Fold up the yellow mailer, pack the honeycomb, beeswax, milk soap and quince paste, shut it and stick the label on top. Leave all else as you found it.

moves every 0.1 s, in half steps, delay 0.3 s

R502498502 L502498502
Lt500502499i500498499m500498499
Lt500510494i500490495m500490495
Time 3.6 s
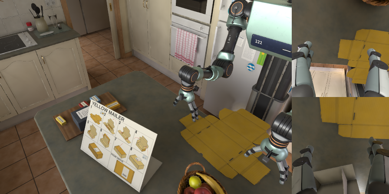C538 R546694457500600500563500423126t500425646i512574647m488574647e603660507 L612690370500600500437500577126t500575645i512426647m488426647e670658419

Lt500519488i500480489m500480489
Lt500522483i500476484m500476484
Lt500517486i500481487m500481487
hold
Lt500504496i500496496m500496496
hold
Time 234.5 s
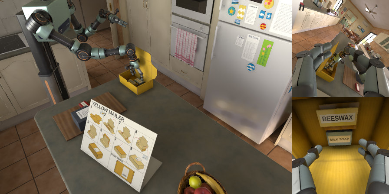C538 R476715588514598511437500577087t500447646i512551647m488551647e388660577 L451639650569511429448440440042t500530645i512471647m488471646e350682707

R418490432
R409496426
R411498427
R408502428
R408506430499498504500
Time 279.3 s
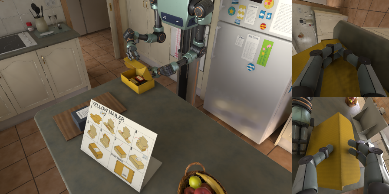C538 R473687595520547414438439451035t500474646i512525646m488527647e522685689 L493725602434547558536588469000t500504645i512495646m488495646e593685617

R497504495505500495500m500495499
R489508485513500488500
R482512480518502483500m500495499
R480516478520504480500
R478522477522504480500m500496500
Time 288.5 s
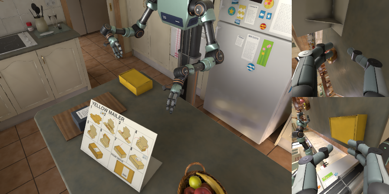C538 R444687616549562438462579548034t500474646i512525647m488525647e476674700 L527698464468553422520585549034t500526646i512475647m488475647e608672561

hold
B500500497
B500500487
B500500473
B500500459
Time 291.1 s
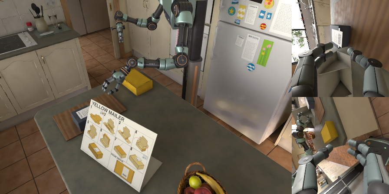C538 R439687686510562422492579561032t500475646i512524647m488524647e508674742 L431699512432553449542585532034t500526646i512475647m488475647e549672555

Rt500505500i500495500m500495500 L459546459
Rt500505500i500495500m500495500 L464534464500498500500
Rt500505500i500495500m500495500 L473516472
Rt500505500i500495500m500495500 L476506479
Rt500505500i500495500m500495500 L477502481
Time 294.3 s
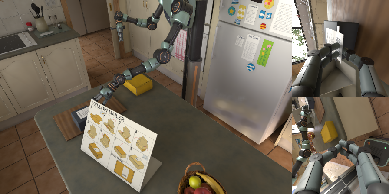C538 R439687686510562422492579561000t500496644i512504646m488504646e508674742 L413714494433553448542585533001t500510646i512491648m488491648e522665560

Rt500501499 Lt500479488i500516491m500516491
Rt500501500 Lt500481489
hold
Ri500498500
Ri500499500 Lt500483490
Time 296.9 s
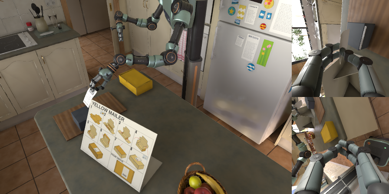C538 R439687686510562422492579561000t500496645i512504647m488504647e508674742 L417682498433553448542585533000t500505643i512494646m488493646e531663551

Rt500500499
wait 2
Rt500501500m500498499
Rt500502500i500498499 Lt500486493i500515492m500516492
hold
Rt500501499i500499499m500499499
Rt500501500
hold
Rt500502499
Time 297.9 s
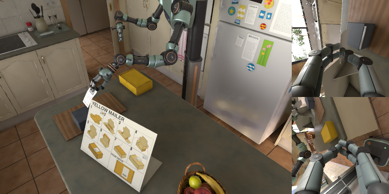C538 R439687686510562422492579561000t500496645i512504646m488504646e508674742 L417682498433553448542585533000t500505644i512494646m488494646e532664551

Rt500501500
hold
Rt500501499
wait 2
Ri500498499m500498499
Rt500502499
hold
Ri500498499m500498499
L508496520500510500500
L518496563498530498500
L525496597498546498500
L529496608498552498500
L527496608498554498500
L525498609499554496500
L523498609499554496500
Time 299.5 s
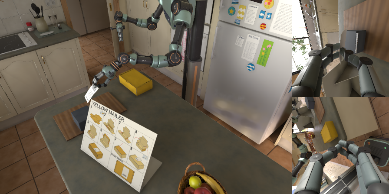C538 R439687686510562422492579561000t500496645i512504646m488504646e508674742 L421682515422554468551584519000t500505644i512494646m488494646e544665547

L523498607499554496500
L523498607499554496500
L525496609499554496500
L525496609498554498500
L523496607498554498500
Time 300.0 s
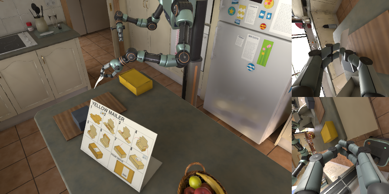C538 R439687686511562422492579561000t500496645i512504646m488504646e508674742 L427682545418557506556582490000t500505644i512494646m488494646e553663544

L521496608499554496500
L521496608499554496500
L521496608499554496500
L521496606499554496500
L521496610499554496500
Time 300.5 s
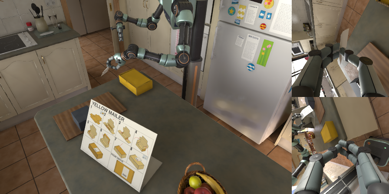C538 R439687686510562422492579561000t500496645i512504646m488504646e508674742 L433682574432560543548580463000t500505644i512494646m488494646e549669551

L521498608499552496500
L521498610499552496500
L519498608499552496500
L521496610499554496500t500487493i500515492m500517491
L521496606497552495500
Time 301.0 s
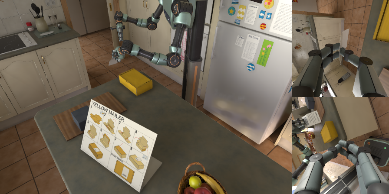C538 R439687686510562422492579561000t500496645i512504646m488504646e508674741 L438682601459562566529578445000t500505644i512494646m488494646e535676570

L517498585497542495500
L511498547
L506498509500506498500
hold
hold
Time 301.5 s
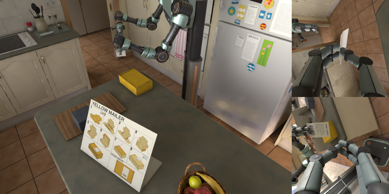C538 R439687687511561422492579561000t500496645i512504646m488504646e508674742 L444682628493565576506576436000t500506644i512494646m488494646e521676593

L500498498
hold
B500500502
B500500511
B500500525
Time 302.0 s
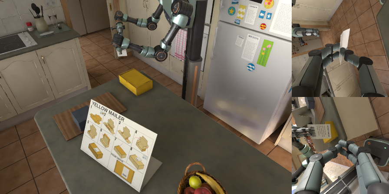C538 R439687686510562422492579561000t500496645i512504646m488504646e508674742 L444682628494564576506577436000t500506644i512494646m488494646e520676593

B500500540
B500500552
B500500561
B500500568
B500500572
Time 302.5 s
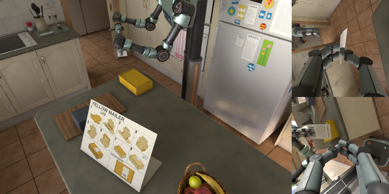C538 R437687672519561423485579560000t500496645i512504646m488504646e500674735 L448682614485564575513577437000t500506644i512494646m488494646e528676588

B500500574
L504498501 B500500572
B500500569
B500500562
B500500552
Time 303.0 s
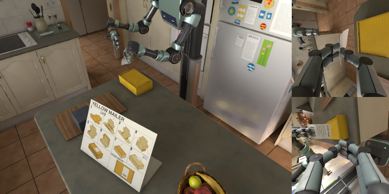C538 R439687637539562431470579554000t500496645i512504646m488504646e483674714 L465682584466564569529577443000t500506644i512494646m488494646e549676580

B500500540
B500500526
hold
hold
hold
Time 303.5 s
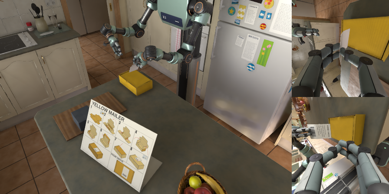C538 R445687615550562439461579548000t500496645i512504646m488504646e475674698 L480682567454564562538577449000t500506644i512494646m488494646e563676578

hold
Lt500488494i500516492m500517490
hold
hold
hold
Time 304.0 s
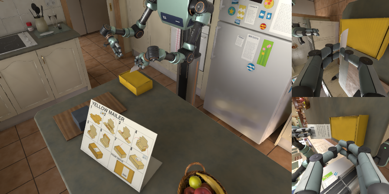C538 R445687615550561439461579548000t500496645i512504646m488504646e475674698 L480682567454564561539577449000t500506644i512494646m488494646e563676578

hold
hold
hold
hold
hold
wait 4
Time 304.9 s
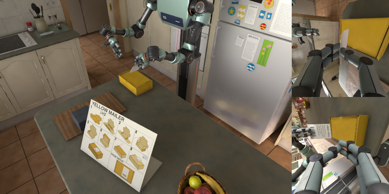C538 R445687615550562439461579548000t500496645i512504646m488504646e475674698 L480682567454564562539577449000t500506644i512494646m488494646e563676578

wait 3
R510510492 L487514524
R515522485500502500500 L472530547500498500500
R518528481 L464538558500496500500
R516528483 L467536554
R516526481 L478536538502498502500
R518528479500502500500 L490538520502500502500
R520526480 L501536504
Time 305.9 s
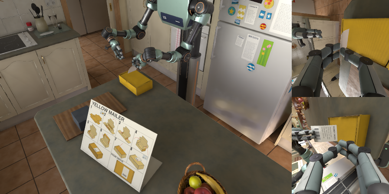C538 R448694610550561439462579548000t500496645i512504646m488504646e479677695 L472690579453564561539577449000t500506644i512494646m488494646e559677590

R518526481500502502500 L507534493498498500500
R513520486500502502500 L513532484
R510510492 L518530481498500500500
R505502497 L520530480
L518532479
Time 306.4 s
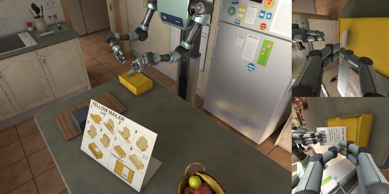C538 R452700605548561438462579548000t500496645i512504646m488504646e485679691 L473700578453564561539577450000t500506644i512494646m488494645e561679592

L516532481
L515530485
L513530486
L510528490
L507516495
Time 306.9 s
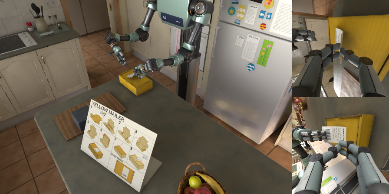C538 R452701605548561438462579548000t500496645i512504646m488504646e485679690 L477709573453564561539577449000t500506644i512494646m488494645e566680588

L504504499
hold
hold
hold
hold
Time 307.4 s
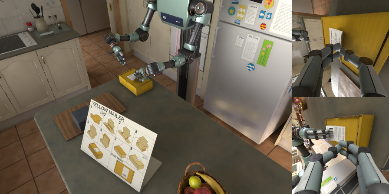C538 R452701605548561438462579548000t500496645i512504646m488504646e485679691 L477712572453564560539577449000t500506644i512494646m488494645e567680587

R504498501 L504498501
hold
R504496499
L504498499
R504498501
hold
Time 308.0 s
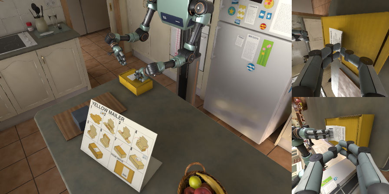C538 R452701605548561438462579548000t500496645i512504646m488504646e485679690 L478712572453564560539577449000t500506644i512494646m488494645e567680587

hold
hold
R524514472
R548532442
R559538430
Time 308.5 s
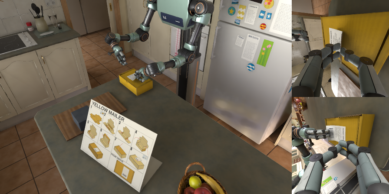C538 R453701605548562438462579548000t500496645i512504646m488504646e485679690 L478712572453564560539577449000t500506644i512494646m488494645e567680587

R554536435
R538536455
R521534478
R505530497
R499526504
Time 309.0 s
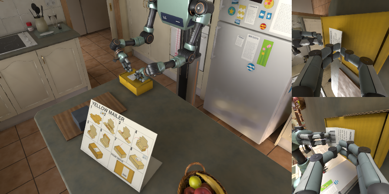C538 R464710590549561438462579548000t500496645i512504646m488504646e497681677 L478712572453564561539577449000t500506644i512494646m488494645e567680587

R499518506
R501512504m500499500 L502498502
R502512502
hold
Rt500503499m500502501
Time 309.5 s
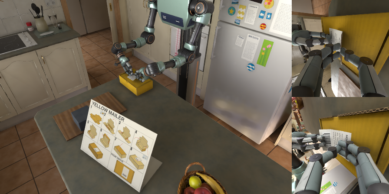C538 R465715589548561438462579548000t500494645i512501645m488500645e497681677 L478712572453564560539577449000t500506644i512494646m488495645e567680587

Rt500503499i500502501
Rm500503501
Rt500502499 L500498500t500492497i500511495m500510495
Rm500504501 L500496500t500498499i500503499m500503499
L502494498t500501500i500499500m500499500
L503494496t500502500i500498500m500498500
Rm500504501 L506494493t500503500i500497500m500497500
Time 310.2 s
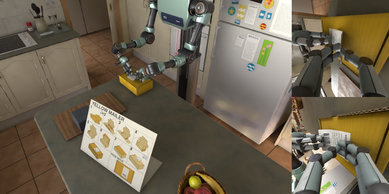C538 R464716589548562438461579548000t500493646i512501646m488500645e497681677 L478712572453564560539577449000t500507644i512494646m488494646e567680587

L513496484t500506500i500494500m500494500
L519498475t500508500i500493500m500493500
L522498472t500509501m500494501
L522496472t500508501i500496500
L522494472
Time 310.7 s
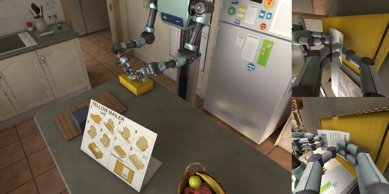C538 R464716589548562438462579548000t500493645i512501645m488500645e497681677 L481711569453564560539577449008t500513644i512488646m488488646e569680584

Rm500505501 L524488470m500499500
Rt500502499 L533470460m500499500
L541454449
Rt500502498 L544444446t500499500
Ri500502500 L539448451t500498500
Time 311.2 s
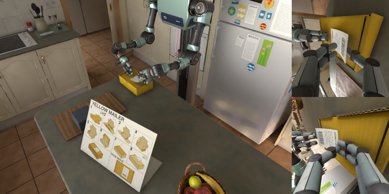C538 R464716589548562438462579548000t500493645i512501646m488500645e497681677 L486709562453564560539577449019t500521645i512484646m488485647e575679577

L522470474
R502508502500500498500 Lt500498500
L500498502t500498501
hold
Lt500498500
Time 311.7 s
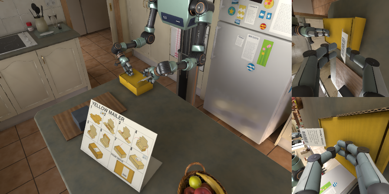C538 R465716589548562438462579548000t500493644i512501645m488500644e497681677 L495698551453564560539577449018t500519645i512484646m488484647e581676567

Rt500502499
L498500500
L498502502
Rm500506501 L498500502
hold
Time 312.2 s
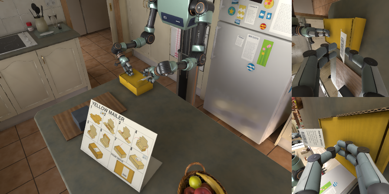C538 R465716589548562438462579549000t500492644i512500645m488500644e497681677 L495698550453564560539577449016t500517646i512484646m488484647e581676567

Rm500506502
Rt500501499
Lt500501500
R499486506m500506502
R495458513502498500500
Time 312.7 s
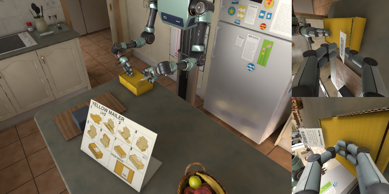C538 R465716589548562438462579549000t500492644i512501645m488500644e497681677 L495698551453564560539577449016t500517646i512484646m488484647e580676567

R482442527509498506500t500501500 L488496520
R471450543516500513500t500501500m500501500 L473492543
R468462547516500513500m500499500 L462490558
R474470540514500511500t500501500 L457490563
R483482523509500506500m500498500 L455496560500498500500t500500499
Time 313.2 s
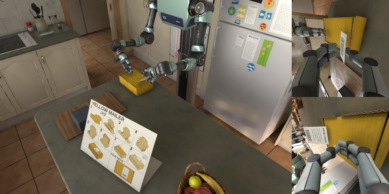C538 R462708593546566441459575552000t500493644i512502645m488505646e495681678 L492698553453564561539577449017t500518646i512484646m488484647e578677570

Rt500501500i500499500 L456500558
Rm500498500 L458502559
L459502559
Rt500502500 L470512545
L485524522
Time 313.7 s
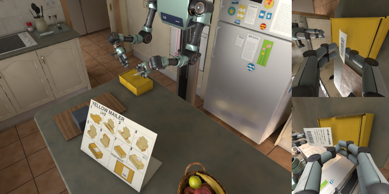C538 R457703600542574447454567559000t500493644i512503646m488504646e492680679 L480697568452564560540577450017t500518645i512484646m488484647e567679584

L500530502
Rm500498499 L508530491t500499501
L513532486
L513530488
L510530492
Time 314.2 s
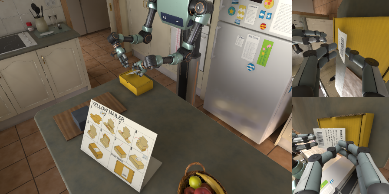C538 R457703600542574447455567558000t500494645i512503646m488504646e492680679 L475703576452564560540577450017t500518645i512484646m488484647e565680589

Rm500498499 L507530493
L507520497
L504506499t500501500
Rt500502499
hold
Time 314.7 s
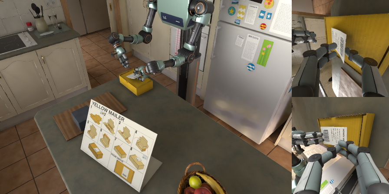C538 R457703600542574447454567558000t500494645i512503646m488503646e492680679 L477712573452564560540577450016t500517646i512484646m488484647e567680588

hold
hold
L502498502
hold
L504498503
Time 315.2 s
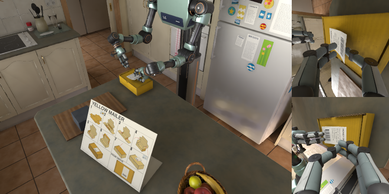C538 R457703600542574447454567558000t500494644i512503646m488503646e492680679 L477712573452564560540577450017t500518646i512484646m488484647e567680587

Lt500500499
hold
hold
hold
R521510476502500502500
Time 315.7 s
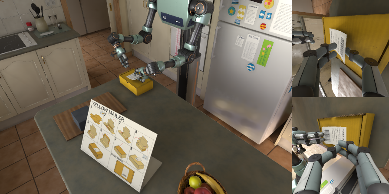C538 R457703600542574447454567558000t500494644i512503646m488503646e492680679 L478712573452564560540577450016t500518645i512484646m488484647e567680588

R540524451503500505500
R548530444504500503500
R542532453 Lt500499501
R526532471
R513532488500498500500
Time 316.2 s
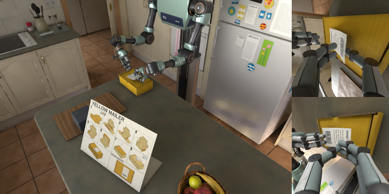C538 R464708590541576449454565560000t500494644i512503646m488503646e499680672 L478712573452564560540577450017t500518645i512484646m488484647e567680588

R500528502
R496524507502502502500
R499514506 Lt500501500
hold
Rt500503499
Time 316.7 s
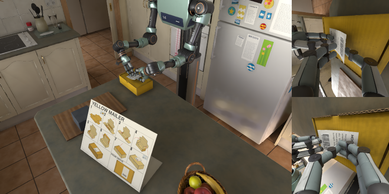C538 R466716588540576449453565560000t500494644i512502646m488502646e502680669 L478712573452564560540577450016t500517646i512484646m488484647e567680588

hold
hold
R502508502 Lt500500499
R502510502
L505498497
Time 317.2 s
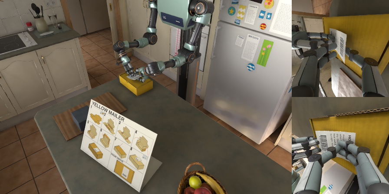C538 R466716588540577450453564560000t500494645i512502646m488501645e503680669 L478712573452564560540577450017t500518646i512484646m488484647e567680588

R504510501t500503499 L508498489
L517496479
Rt500503499 L524496470t500499500
L529496465
Rm500503501 L529492465
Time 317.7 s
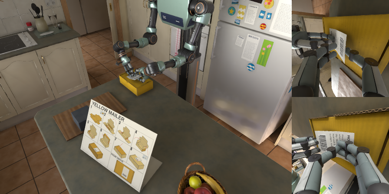C538 R466716587540577449453564560000t500493645i512500645m488499645e503680669 L479711571452564560539577450017t500518646i512484646m488484647e568680586

L527484467
R501508504t500503499 L527476469
L518482479
L507492493
hold
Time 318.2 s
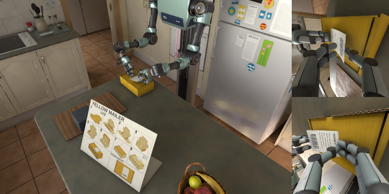C538 R466717587539577450453564560000t500493645i512501645m488500645e503680669 L487708562452564560540577450016t500517645i512484646m488484647e574680579

Rm500503501
hold
Rt500502499
L498498502
L498500502
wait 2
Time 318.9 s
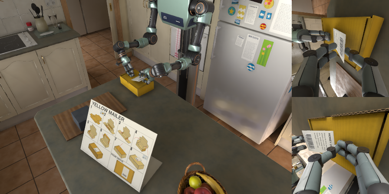C538 R466717587539577449453564560000t500492645i512501645m488500645e503680669 L487708561452564560540577450016t500517645i512484646m488484647e575679578

hold
R504484503498500498500 L494474507t500501500
R503460505 L489452514
R493450515t500502499 L485444522
R480458529500500502500 L482450529
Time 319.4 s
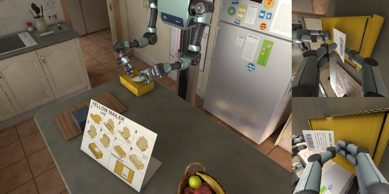C538 R466714588540576449453565560000t500493645i512502646m488502646e503680669 L486705562452564560540577450016t500518645i512484646m488484647e574679578

R472466539 L476464538
R469468543 L471482543t500499500
R467470544 L474494538
R469472541 L480498527
R485484524m500499500 L491500513
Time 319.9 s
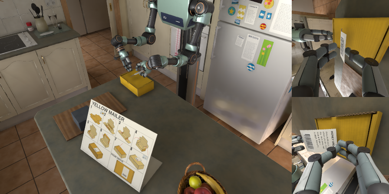C538 R461705595539577449453564560000t500493644i512502646m488503646e497680674 L480696569452564560540577450017t500518645i512484646m488484647e568679583

R498492508
hold
Rm500499499
R502500500t500502499
L502498502
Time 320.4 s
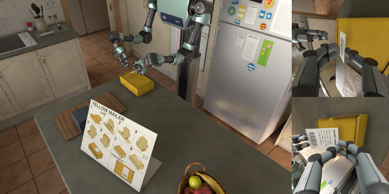C538 R456702600539577449453564560000t500493644i512502646m488503646e492680678 L477696573452564560540577450016t500517645i512484646m488484647e565679586

R500500502m500499500
R500500502 L504498503
hold
hold
hold
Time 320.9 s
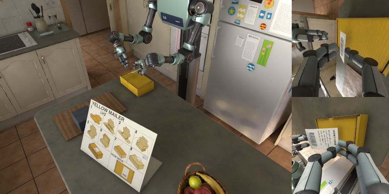C538 R456702600540577449453564560000t500494644i512502646m488503646e492680678 L478696573452564560540577450016t500517645i512484646m488484647e565679586

hold
R500498500 L500498500 B499500500
R498498498 L496498497t500501500 B497500500
R495498495 L495498495 B495500500
R493498494 L493498494 B494500500
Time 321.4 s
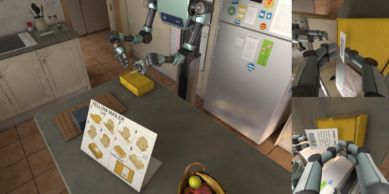C538 R456702600540577449453564560000t500494644i512502646m488503646e492680678 L478696573452564560540577450016t500517645i512484646m488484647e565679586

R489498492 L491498492 B492500500
R488498489 L488498489 B490500500
R484498487 L484498487t500499500 B489500500
R483496484 L483496484 B487500500
R481498484 L481496484 B486500500
